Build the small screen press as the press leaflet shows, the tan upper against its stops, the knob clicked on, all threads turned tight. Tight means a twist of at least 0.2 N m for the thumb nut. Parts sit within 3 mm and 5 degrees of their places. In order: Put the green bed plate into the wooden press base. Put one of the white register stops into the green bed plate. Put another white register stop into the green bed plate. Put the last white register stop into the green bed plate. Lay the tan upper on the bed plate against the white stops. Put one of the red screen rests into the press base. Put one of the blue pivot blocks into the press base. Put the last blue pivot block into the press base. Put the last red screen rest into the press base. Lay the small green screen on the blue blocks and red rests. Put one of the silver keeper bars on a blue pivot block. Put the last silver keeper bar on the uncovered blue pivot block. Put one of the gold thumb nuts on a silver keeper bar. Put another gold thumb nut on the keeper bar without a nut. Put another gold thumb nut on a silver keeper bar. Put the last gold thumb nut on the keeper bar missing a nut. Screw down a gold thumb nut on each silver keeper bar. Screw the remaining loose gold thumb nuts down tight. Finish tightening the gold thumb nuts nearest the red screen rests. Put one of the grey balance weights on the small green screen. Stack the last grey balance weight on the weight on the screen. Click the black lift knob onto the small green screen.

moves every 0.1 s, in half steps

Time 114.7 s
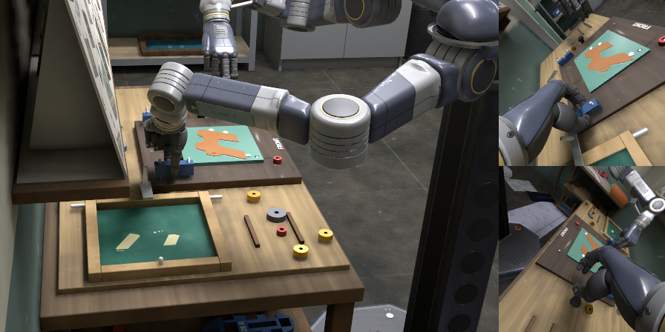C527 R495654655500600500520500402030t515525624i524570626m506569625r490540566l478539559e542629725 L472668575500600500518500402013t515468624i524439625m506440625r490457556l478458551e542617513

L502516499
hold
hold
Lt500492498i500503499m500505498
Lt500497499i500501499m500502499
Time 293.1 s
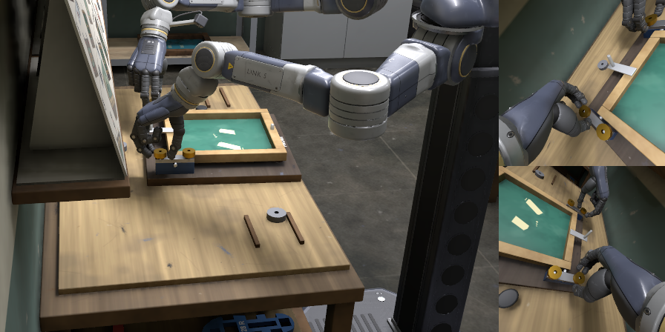C527 R456662644500600500491500400029t515524624i524569626m506568625r490541563l478539557e512621723 L466662580501600500598499481029t515476624i524431625m506431625r490459563l478460556e549608520

R502496499501446502500 L502498499500416500500r500500502
R502498499501470502500r500500502l501500502 L500498500500408500500r500500502e449482546
Rr500500502l500500502 L501498502498400501500l500500502
L502498501498398501500
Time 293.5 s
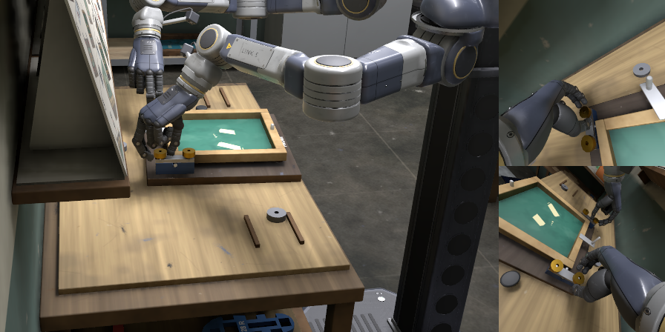C527 R456662644500600500510500401029t515524624i524569626m506569625r490540566l479539559e509621717 L465662580500600500587500549029t515476624i524431625m506431625r490460566l478461559e540605529

R502498501500500500500 L502498501500398500500l501500501e439504582
L502500499499396498500
L504500499499396498500e448508594
L504502501499398498500
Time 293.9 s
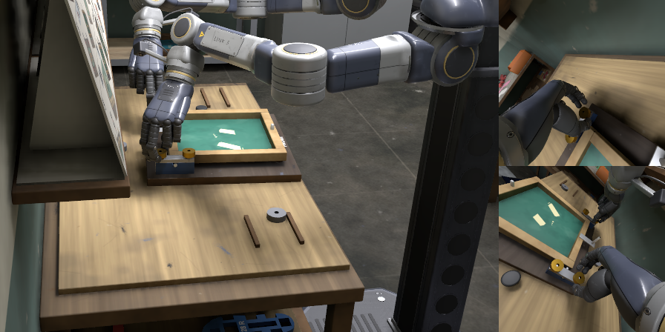C527 R456662644500600500510500401029t515524624i524569626m506569625r490540566l478539559e509621717 L465662580499600500528500596029t515476624i524431625m506431625r490460566l479461559e528606546

L504500501499414498500
L507500502499454498500
L506500498500486500500
hold
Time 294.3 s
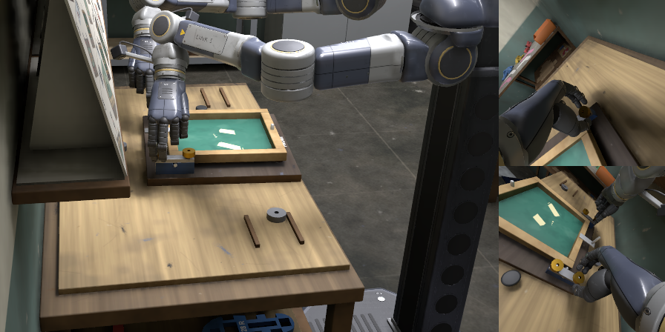C527 R456662645500600500510500401029t515524624i524569626m506569625r490540566l478539559e509621717 L465662580500600500497500600029t515476624i524431625m506431625r490460566l479461559e524609557

hold
hold
hold
L504498501
hold
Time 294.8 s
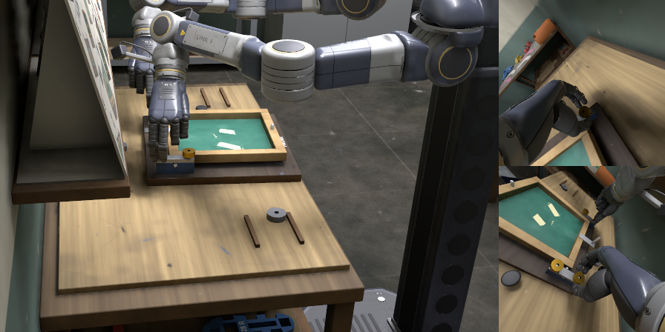C527 R456662644500600500510500401029t515524624i524569626m506569625r490540566l478539559e509621717 L466662580500600500498500600029t515476624i524431625m506431625r490460566l479461559e524609556

hold
hold
R504498499500502500500t500505500i500494500m500496500 L502498499t500496500i500505500m500504500
R504498501 L502498499500502500500
R502498501500504500500t500505500i500494499m500496500 L502498499500504500500t500496500i500505500m500504500
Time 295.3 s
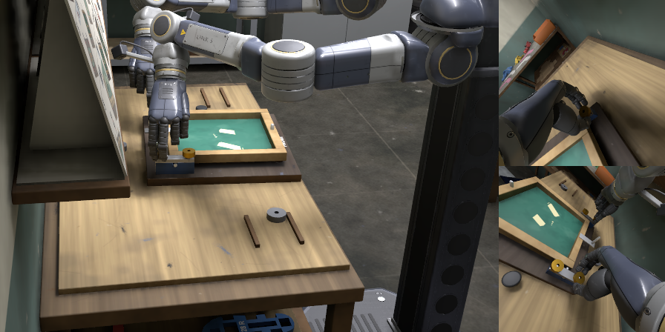C527 R456662645500600500509500400022t515528624i524564626m506565625r490540566l478539559e509621718 L466662580500600500499500600022t515472624i524435625m506435625r490460566l479461559e524609556

R502498499500506500500t500499500i500494500m500496500 L503498497500506500500t500496500i500505500m500504500
R504498499500514500500i500499500m500496500 L503498497500514500500i500503500m500504500
R504498499500526500500m500495500e511498518 L502498499500526500500t500501500i499500500m500505500e505490480
R502500499500546500500t501502500i499497499m501500500 L502498499500544500500t500494499i499504499m500502499
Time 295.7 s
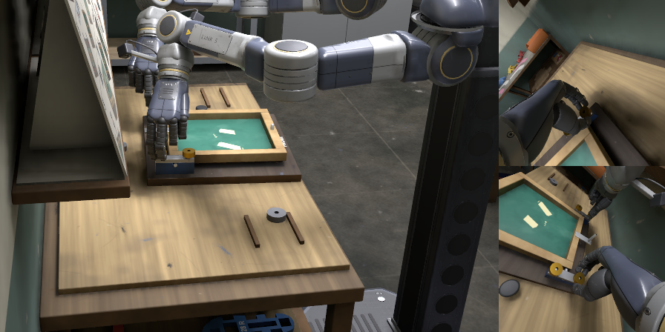C527 R456662644500600500493500400021t514526624i524563626m506562626r490540566l478539559e511621720 L466662580500600500514500599020t515473625i524437626m506438626r490460566l479461559e525608554

R500500500500562500500t502513497i499491498m500495498r500500498l500500499 L502498499500562500500t501483495i499510497m500506497r500500498l500500498
R502498501500568500500t503524493i498487496m499491495r500500497l501500497e523488535 L502500499500570500500t501476492i499512496m500509495r500500497
R502498499500564500500t504526491i497486495m499488494 L504500499500564500500t500476491i498511496m500510495l501500497
R502498499500540500500i497486495m499487494r500500497l501501497 L504498499501540502500t498477492i498511496r500500497
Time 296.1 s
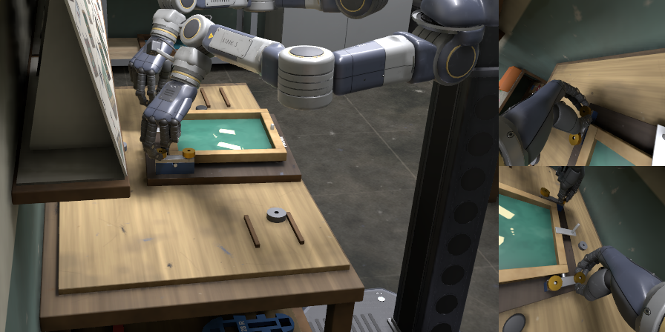C527 R456662644500600500449500414017t511529624i524559625m506562625r490540563l479539557e516619728 L466662580500600500558500582016t520470624i524438625m506439624r490460563l479461556e530606542

Rt508528490i497485495m499485494r500500497 Lt497475490i497514495m499510495r500500497l501499498
Rt509531488i497485494m499484492r500500497l500500498 Lt496473489i497516494m499512495l500500498
R500496500501502502500r500500497l500500498 Lt496471488r500500497l500500498
Rl500500498 Ll500500498
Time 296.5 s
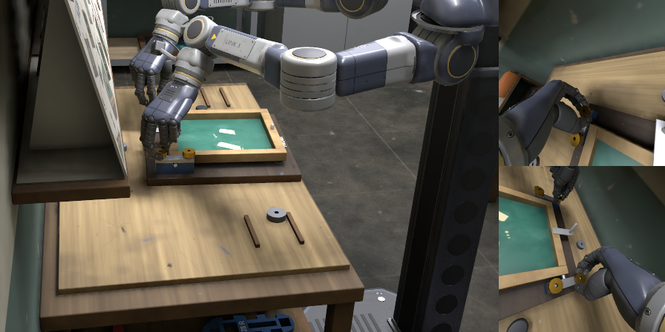C527 R456662644500600500446500416016t512530624i524558625m505562625r490540560l479540554e516619728 L466662580500600500560501580015t519469624i523438625m506439625r490460560l479460554e531606540

Rt509531488m500484493r500501497l500501498 Lr500499497l500499498
R499498502500506500500 L501498498500506500500e503492495
R499498502500534500500e502508501 L499498498499536498500t495472488l500499498e517490472
R499498502500566500500r499501499l500501499e501536489 L499498498500568500500r500499498
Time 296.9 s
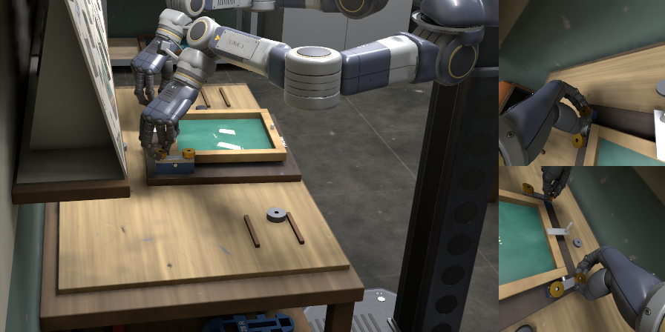C527 R456662644500600500433500426015t512530624i524558625m507563626r491541558l479541552e516619729 L466662580501600500573500568015t519469624i523438625m505439625r490459557l478459552e533605538

R499498502500562500500e499544484 L501498498500560500500
R497496503500530500500t511530488i497487495m498482492r499501499l500501499 L501498498500528500500t494472488r499499499l500499500
hold
Lt491472488r499499500
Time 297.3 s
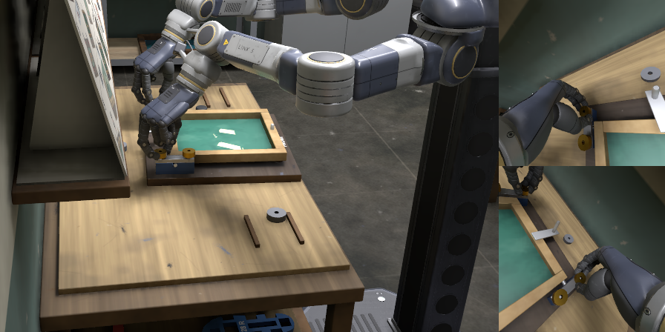C527 R456662644500600499419500441014t510531624i525557625m505562625r490542557l478542551e516625727 L466662580500600500585500553015t520469624i523438625m505440624r490458556l478458551e537605532

Rt512529489m500484492r500501499 Lt494473489m500510495
Rt506514496i498494498m501492497 Lt495487496i500507498m500505498
R499498502t500499500i499500500m501500500r500499500 Lt500501500i500499500m500499500r500501500
R499498502502496499500t500498500i500502500m500502500r500499501 L500498500500496500500t500501500i500498500m500498500
R499498504502488499500t500498500i500503500m499503500 L502498501500488500500t500502500i499497500m500497500
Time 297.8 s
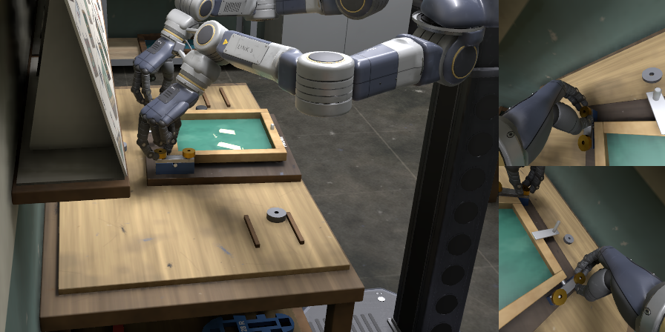C527 R456662644500600500421500439019t510528624i525560625m505564626r490541557l478542551e516625727 L465662580500600500583500555020t521472624i523436625m505438624r490458556l478458551e537605532

R501498504500466500500t501497500i500503500m499504500 L502500501500466500500t499502500i500496500m500496500
R501500502500436500500t502495500i500508500m500505500r500500502l500499502 L502500499500438500500t497504500i500496500m500495500r500500502l500501502e463502552
R501500502500420500500t503497500i500509499m501503499r500498503l501498503 L501498502500420500500t495503500m501495501r501502503l500501503
R502498499500414500500t503499500i498507499r500499505l501498506 L501498502500416500500t496501500i501498500r500501506l501502505
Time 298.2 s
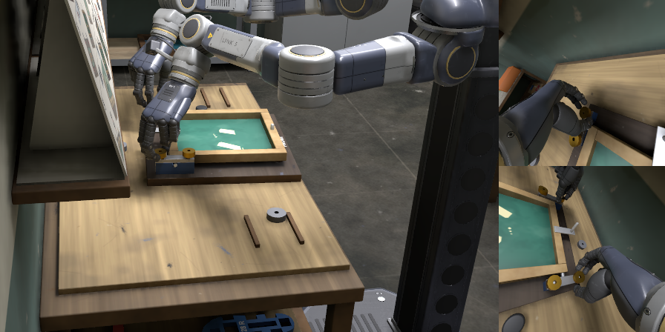C527 R455662645500600501458501409029t512524624i525568625m505568625r490540559l478540554e516626726 L465661580500600500548500588028t518476624i523432625m506433625r490460559l478459554e530606542

R503498497498414501500t503501500i498502500l500500504 L504500501500416500500t497500500r500501504l500500503e462512578
R505498496498414501500m501500500r500500503l500500503 L504500499498416501500m500499500l501501505
R503496497500438500500r500500502l500500502 L504498499498438501500r500500502l501501503
R503496497500472500500r500500502 L504498501500474500500t499500500r500500502l501501503
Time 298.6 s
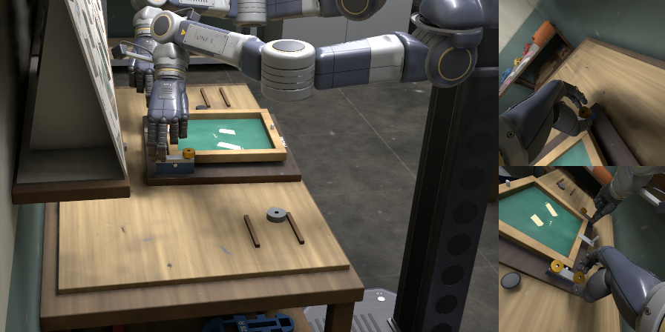C527 R456662645500600500509500400029t514525624i523569625m506569625r490540563l478540558e510626717 L465662580500600500498500600029t516475624i524431626m506431625r490460563l479461559e524609556

R504498499r500500502 Lr500500502
Rr500500502l500500501e499494498 L504498499500500500500r500500502
hold
Rl501499501 Lt500499500i500501500m500501500
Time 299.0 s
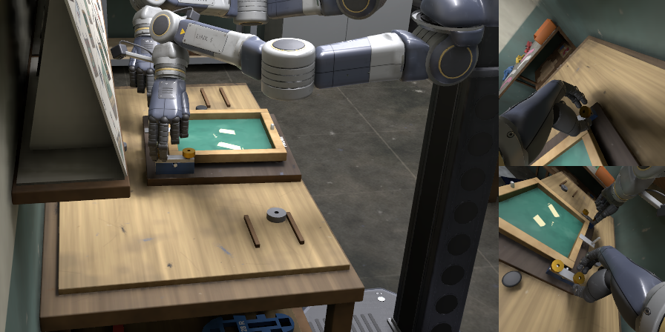C527 R456662645500600500510500400029t514525624i523569625m506569625r490540566l478540559e509625716 L466662580500600500497500600029t515476624i524431626m506431625r490460565l479461560e524608557

Rt501504500i500496500m500496500 Lt500495500i500505500m500505500
R500500500500502500500 L501500498i500506500
R500498500500504500500t500504500i500496500m500496500 L503500497501502502500t500495500i500506500m500505500
R502498499500504500500t500503500i500496500m500496500 L503498497501504502500t500501500i500506500m500505500
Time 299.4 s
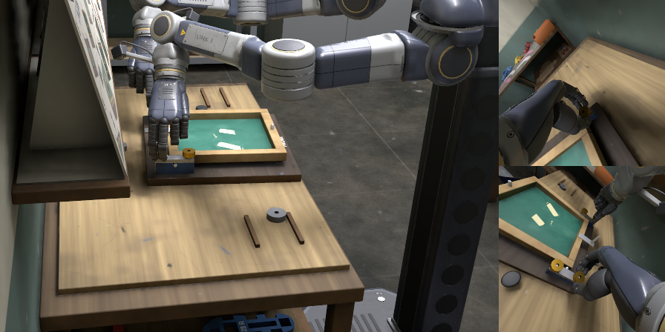C527 R455662645500600500508500400022t515528624i523565625m506565625r490540566l479539560e510625716 L465662580500600500498500600020t515472625i524437626m506437625r490460566l479461560e524608556

R504498499500510500500t500501500i500495500m500496500 L501498498500512500500t500501500i500506500m500505500
R502498499500520500500i500499500m500500499 L502500499500522500500t500492498i499503499m500502499
R502500499500538500500t501513496i499495498m500495497r500500499l500500499 L502500501500538500500t501479494i498507497m500506497r500499498l500500498
R502500499500556500500t503524492i498490496m499491496r500500497l500500497e522504533 L502498501500556500500t503469489i497512495m500511494r500500497e516488456
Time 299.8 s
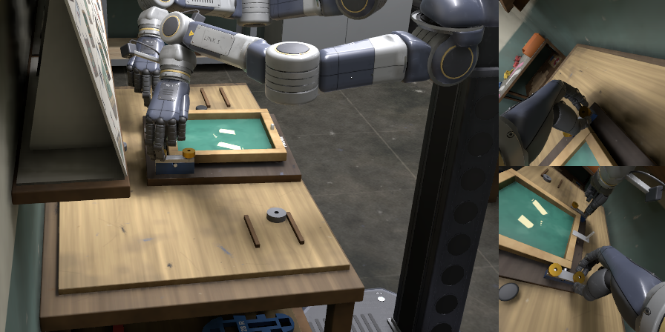C527 R455662645501600500486500401018t514530624i524564625m506562624r490540565l479539559e512626720 L465662580500600500521500598017t516471624i523438626m506439625r490460564l479461559e525608552

R502498499501566502500t504530488i498486495m499488495l501500497 L502498499500566500500t502472490r500500497l501500497
R501496498501568502500t505524491i498488496m499490496r500500497 L501498498500568500500t501471489i498516494m500512494r500500497
R501496498500552500500t507520494i498490497m500490497r500500497l501501497 L499498498500552500500t498471488i498518493r500500497l501499498
R499496498498524501500t511523492i498490497m500489496 L500498500502524501500t495471488r500500497l500500498
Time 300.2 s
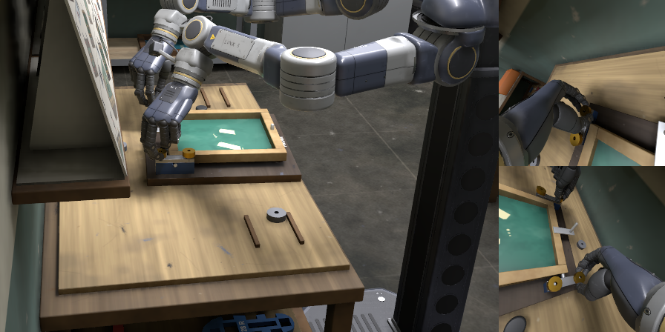C527 R456662645500600500447500415015t508531623i524561625m506562625r490540561l479540555e516626726 L466662580501600500559500581014t522469624i524438626m506442624r490460561l479460556e531606541

Rt513527489i498489496m500487494r500500497l500500498 Lm499509496r500500497l500500498
Rt514529489i498488496m499487494r500501497l500500498
Rl500500498 Lt492472488r500499498l500499498
R504498499502526499500m499487494r500501498l500501498e500514494
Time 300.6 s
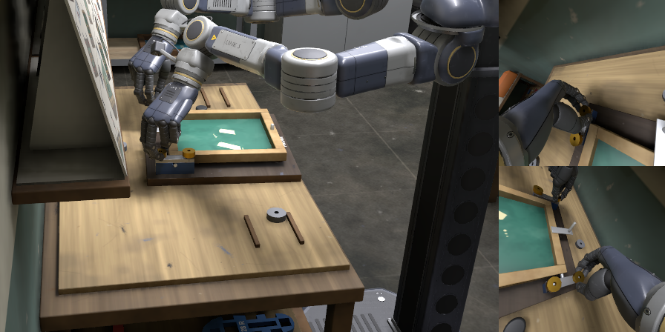C527 R455662645500600500444500417013t510532623i525562625m505560624r490541558l479540553e517626726 L466662580500600500559500580014t521469624i524438626m505441624r490460558l479460553e531606540

R503500497502566499500t514528488i497487495r500501498e504548478
R501498498500568500500e504558470 Lt492473488r500499499l500499498
R501498498500538500500
R501498498500512500500t517527488i496485494m500490495r499501499l500501499 L499498498500500500500t491473488r499499499
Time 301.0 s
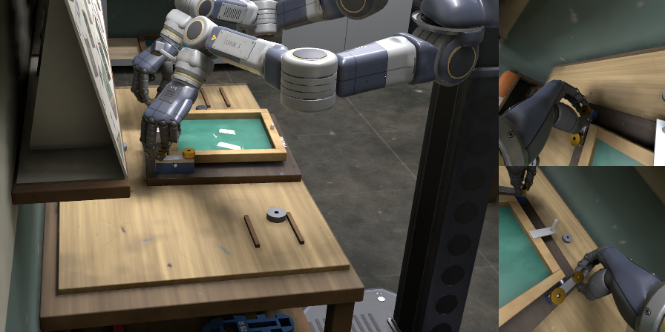C527 R455662645500600500419500442012t508533623i525562625m506559623r490541557l479541552e518635723 L466662580500600500559500581014t520469624i524438626m504441624r490459557l478459551e531607540

hold
Rt519528488r500502499
Rt510515496i498492498m499495498r500501500 Lt495486495i499509497m501505498
Rt499500500i500499500m500501500r500499500l500499501 L498498499t501500500i500501500m500501500r501500500
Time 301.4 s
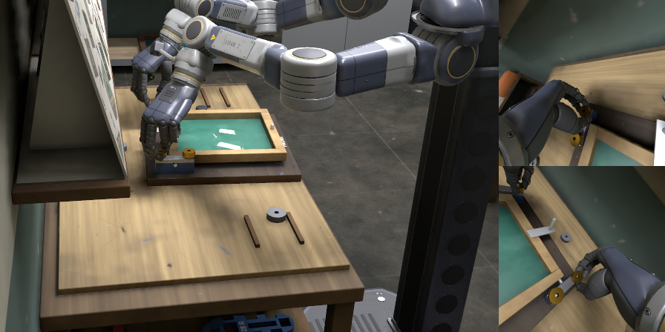C527 R455662646500600500418499442012t511533623i524563625m506556622r490543556l478542551e518635723 L466662580500600500559500581015t519470624i524438626m504441624r490458557l478458551e531607540

Rt497498500i501501500m500504501 L498498501501494502500t501501500i500498500m500499500e496496507
Rt498498500i501502500m500505501r500499500 L500498500501488502500t500502500i500497500m500497500e490492515
Rt500497500i500503500m500505501 L500498500500468500500t500502500i500496500m500495500
Rt503494500i500505500m500507501r500500502l501500502 L500498500500438500500t498504500i500494500m500493500r500501502l500501501
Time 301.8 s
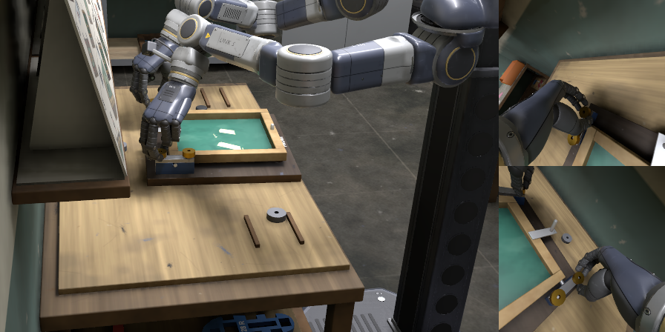C527 R455662645500600500418500442021t507529623i525566625m506563624r490541556l478541552e518635723 L465662580500600500543500590023t520474624i524434626m504437624r491458557l478459551e529606543

Rt507494501i499503500m500506501r500499504 L502498501500420500500t497503500m501493501l501503503
Rt508496501i499502500r500499507l501499505 L504500499500416500500t496502500i499498500r499501506l501502505e472512575
Rt505499501m500502501l500499503 L504500499500434500500t497500500m502498501r499501504l500501503
Rt502501500r500500504 L504498499500468500500l500500502
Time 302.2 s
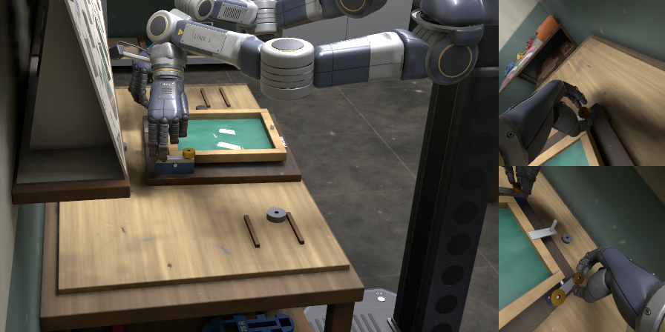C527 R455662645500600500418500442030t514524624i524569625m506568625r490540563l478540556e518634723 L465662580500600500491500600029t516476624i523431626m506431626r490460562l478461556e524608557

Rr500500502l500500502 Lm501500500r500500502l500500502
Rr500500502
Rr500500502 Lr500500502
Rl501500502 L502500499r500500502l501500502
Lr500500502
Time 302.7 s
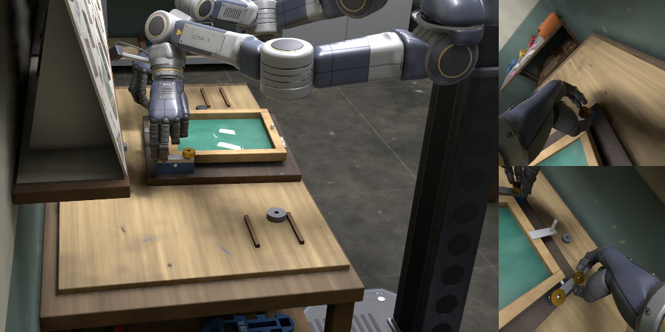C527 R455662645500600500418500442029t515525624i524569625m506569625r490540566l478539558e518635723 L465662580500600500490500600029t515476624i523431626m506431625r490460564l479461558e523609558

R504496499
Lr500500501l500500501
hold
hold
L504498499t500495500i500506500m500505500
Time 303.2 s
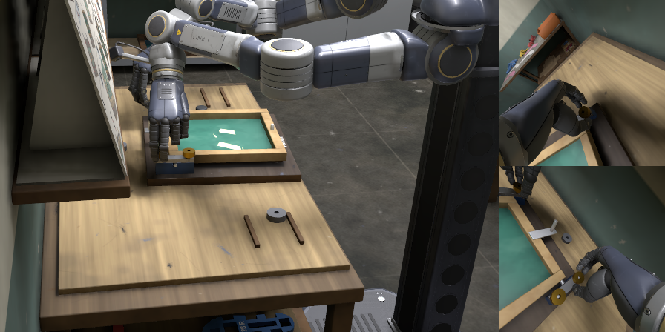C527 R455662645500600500418500442029t515525624i524569625m506569625r490540566l479539559e518634723 L465662580500600500490500600029t515475624i523431626m506432625r490460566l479461560e523609558

L504496501498502501500
L502496499498504501500i500506500m500506500
L502498499500506500500t499501500i500506500m500506500
L502498499500514500500i500506500m500501500
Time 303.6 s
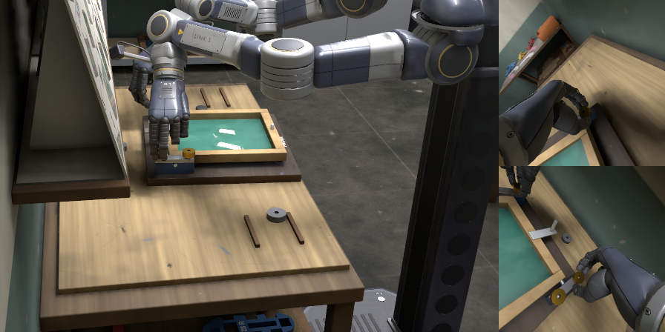C527 R455662645500600500418500442029t515525624i524569625m506569625r490540566l479539559e518634723 L465662580500600499494501600020t515473625i524438626m507437626r490460566l479461560e524609558

L502498499500526500500t500494499i500503499m500503499
L502500501500546500500t502481495i499508497m499508496r500499498l500499498
L502500501500562500500t503470489i498513494m499513493r500500497l501500497e518490449
L502498499502568499500t502469488i497516494m499514493r500500497l501500497
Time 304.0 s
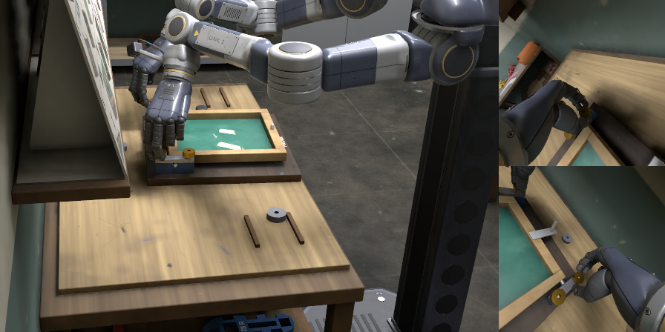C527 R455662645500600500418500442029t515525624i524569625m506569625r490540566l479539559e518635723 L466662580500600499532501595016t518470624i524438626m506439625r490460564l479461557e526607550

L501498498502564499500i497518493m500514494r500500497l501499497e526490445
L501498498500540500500t499471488r500500497l501500498
Lt496471488m500512495r500500497l500500498
Lr500500497l500500498
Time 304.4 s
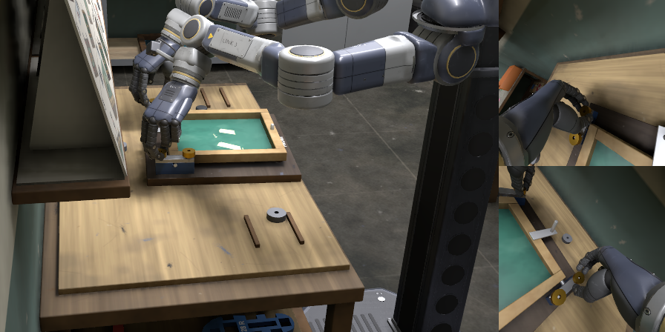C527 R456662645500600500418500442029t515525624i524569625m506569625r490540566l479539559e518634723 L466662580500600500554500584014t522469624i525438626m505441624r490460560l479461554e530606542

hold
L500498500501506502500t494471488r500499497l500499498
L500498500501542502500e518492468
L500498500500574500500t493471488l500499498
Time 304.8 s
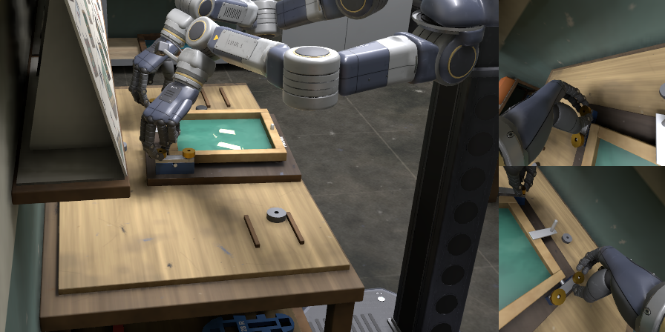C527 R455662645500600500418500442029t515525624i524569625m506569625r490540566l479539559e518635723 L466662580500600499570500571013t522469624i524438626m505442624r490459557l479459552e532605539

L500496500500556500500
L499498502t491472488m501509496r500499499l500499499
hold
Lt489471488m501508496r499499499
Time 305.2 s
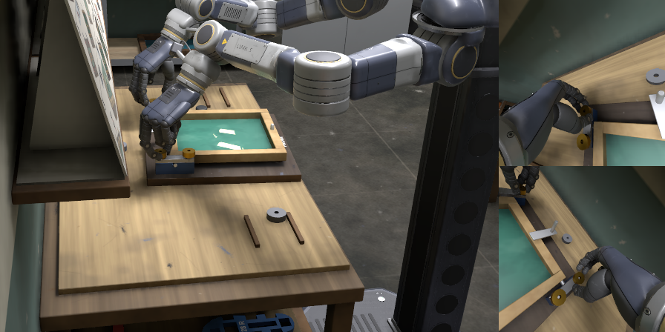C527 R456661645500600500418500442029t515525624i524569625m506569625r490540566l479539559e518635723 L466662580500600499581500559013t522469624i524438626m505443624r490458556l478458551e536605533

R502496501t500497500i500504500m500504500 Lt497479493i497514495m501506497
R502478499 Lt497492498i499505499m500502499r500500501
R502460499500498500500 L499498504502502499500t500501500i500499500m500499500r501500500
R509456502500486500500 L499498504t499502500i500498500m500498500
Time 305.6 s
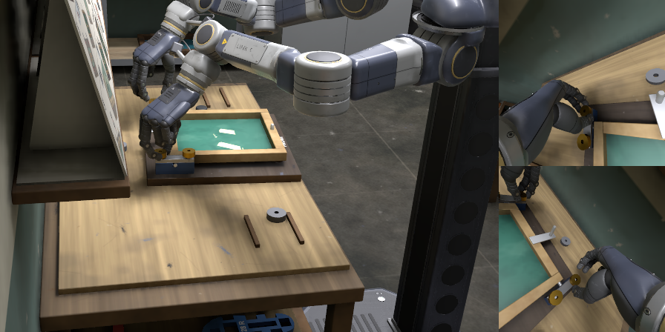C527 R456656644500600500420500441035t514522624i524572625m506572625r490540566l479539559e516633722 L466662579501600499581500558016t523471624i524437626m504442624r491458556l478458551e536605533

R516464504500470500500 L499494504t499503500i500497500m500496500
R529486506502448499500 L499476504501500502500t499504500i500496500m500495500
R538506508500430500500 L501458504501498502500t496509500i500491499m501486500r499500503l500502504
R542514507500422500500 L509456502500486500500t495506500i500493499r499501504l500501503e491474513
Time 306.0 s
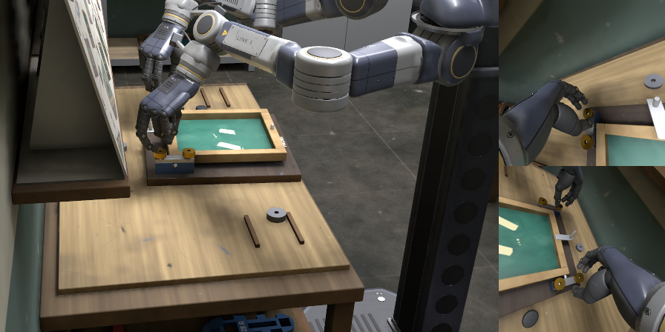C527 R462654646500600500452500412036t514522624i524573625m506572625r490540566l479539559e518632724 L466656580500600500581500559031t520477624i524430625m505432625r490458558l478460553e536603533

R541514505500422500500 L517464501500470500500t495503500m501492501r500502507l501502506e484476523
R534512503500434500500 L528486502500448500500t496500500r500501505l501501504e475494536
R527510500500448500500 L538506503500428500500i499500500m501500500r500500504l500500503e468510549
R519506501500464500500 L541516505500420500500r500500502l500500502e469498553
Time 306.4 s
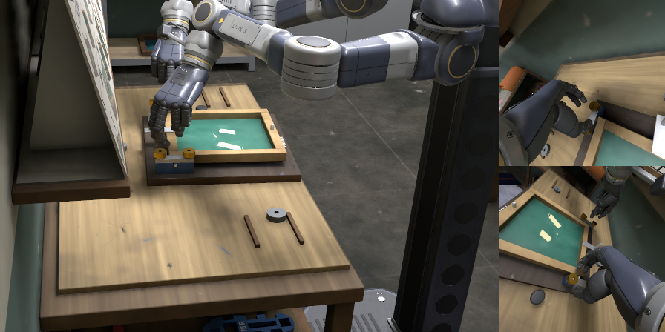C527 R469657647500600500496500400036t514522624i524573625m506572625r490540566l479539559e518633723 L472654581500600500548500588036t516479624i524427625m506427625r490460564l478460558e532601540

R511502501500478500500 L541516505500424500500r500500502l500500502e475470551
R507500502500490500500 L536510502499434498500e482462545
L529506500499446498500e486472537
L519506501500464500500e491482526
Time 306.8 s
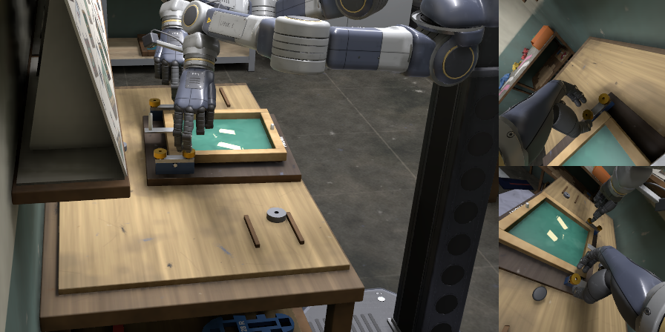C527 R470657647500600500503500400036t514522624i524573625m506572625r490540566l479539559e517634723 L478657582500600500504500600036t516479624i523428625m506427625r490460566l478461559e528595549

R501498498500500500500 L513504500500478500500e494490516
hold
hold
L503498497500500500500
